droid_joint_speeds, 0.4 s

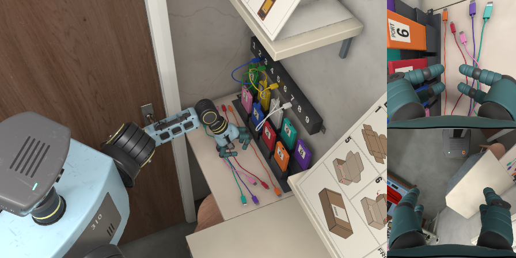R joints 150 29 -103 96 144 -103 -23, 330 -81 565, 0 0 -100, 0 100 0, 112, tips 19 -66 131, 19 66 131, -19 66 131, -19 -66 131. L joints -37 9 63 114 54 -73 -3, 217 579 101, 50 15 -85, -57 -69 -45, 21, tips 19 19 109, 19 -19 109, -19 -19 109, -19 19 109. Torso joints 850. Base. Camera 502 -124 1240, -34 50 -80, 87 49 -6

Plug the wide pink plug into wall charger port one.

[0.00, 0.00, 0.00, 0.00, 0.00, 0.00, 0.00, 0.00, 0.000, 0.000, 0.000, 0.000, 0.000, 0.000, 0.000, 0.000, 0.000, 0.000, 0.000, 0.000, 0.58, 0.35, -0.77, -0.42, -0.99, -0.69, 1.42, 0.80, 0.000, 0.000, 0.000, 0.000, 0.000, 0.000, 0.000, 0.000, 0.000, 0.000, 0.000, 0.000, 0.000, 0.000, 0.000, 0.000]
